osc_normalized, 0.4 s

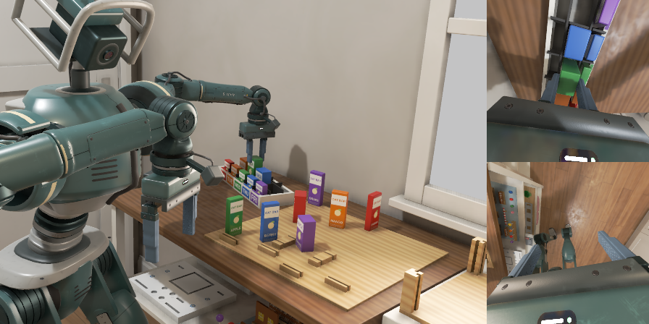R 364 -202 243, 0 0 -100, 0 -100 0, 110. L 146 732 112, 0 0 -100, -67 -75 0, 33. Base. Camera 798 -959 647, -36 88 -29, 92 39 4

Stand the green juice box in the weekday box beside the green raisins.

[0.000, 0.000, 0.000, 0.000, 0.000, 0.000, -1.00, -0.003, -0.003, -0.119, 0.000, 0.000, 0.000, 0.43, 0.000, 0.000, 0.000]
